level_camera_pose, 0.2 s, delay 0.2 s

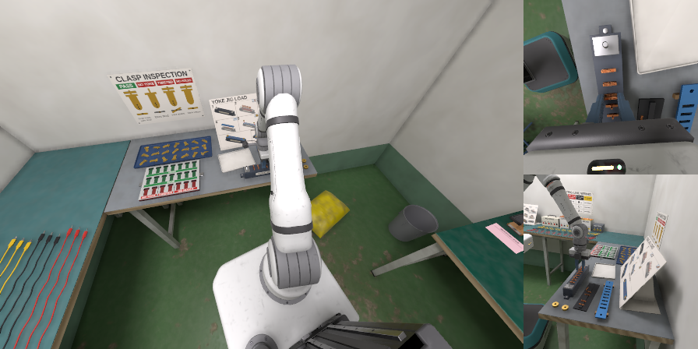R 6 696 646, -1 100 -1, -22 0 98, 25. Camera 766, 0 77 64, 100 0 0
R502674411499600499478500598025

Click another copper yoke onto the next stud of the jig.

R501674412499600500478500598019
